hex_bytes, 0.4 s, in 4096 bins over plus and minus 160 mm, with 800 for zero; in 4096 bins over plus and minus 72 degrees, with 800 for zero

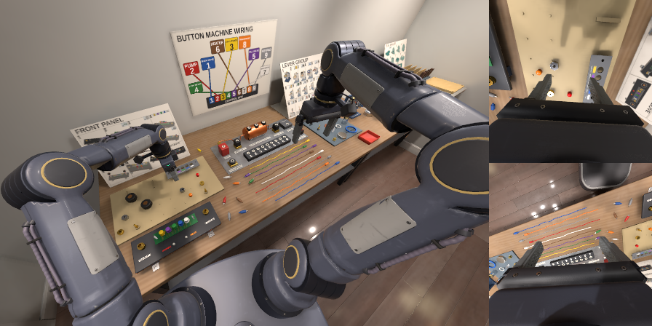R 222 349 423, 0 100 0, -95 0 -31, 110. L -327 594 458, 0 100 -1, -53 1 85, 72. Base. Camera 704, 0 76 66, 100 0 0

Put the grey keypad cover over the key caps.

7FF7FB802800800800000626B579128007FC7F2588800800800
